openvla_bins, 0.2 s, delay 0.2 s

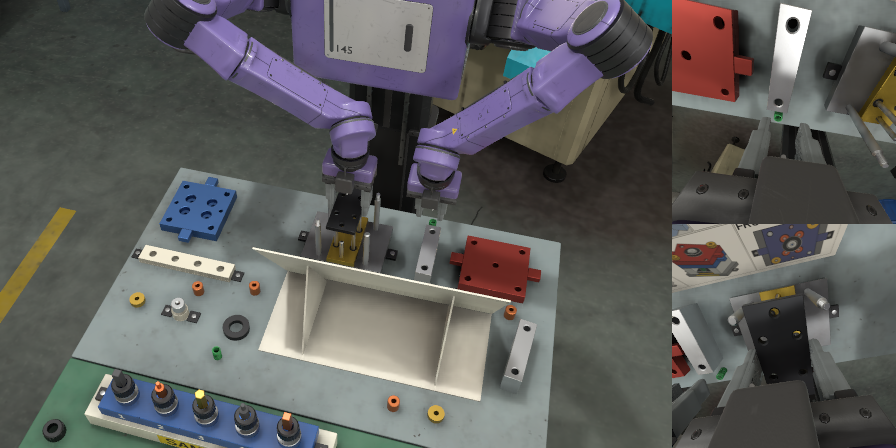R 25 -40 1363, 0 65 76, -96 -21 17, 58. L 191 -28 1386, 5 49 87, -97 -19 17, 32. Base. Camera 1975, 0 -64 -77

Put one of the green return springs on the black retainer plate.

128 128 128 128 128 128 129 129 130 135 128 128 128 87 128 128 128
